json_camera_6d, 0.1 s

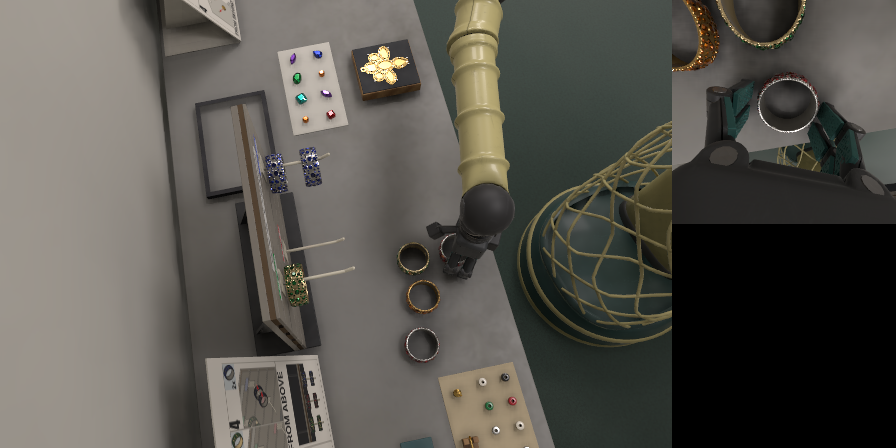R 259 56 1076, 5 34 94, 32 -90 31, 81. Base. Camera 1063, -4 -34 -94
{"arm": {"position": [0.259, 0.056, 1.076], "rotation": [-0.947, -0.283, 0.151, 0.318, -0.895, 0.312], "gripper": 0.081}, "base": [0.000, 0.000, 0.000]}

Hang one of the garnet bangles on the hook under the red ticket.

{"arm": {"position": [0.259, 0.056, 1.075], "rotation": [-0.947, -0.284, 0.150, 0.318, -0.895, 0.313], "gripper": 0.061}, "base": [0.000, 0.000, 0.000]}
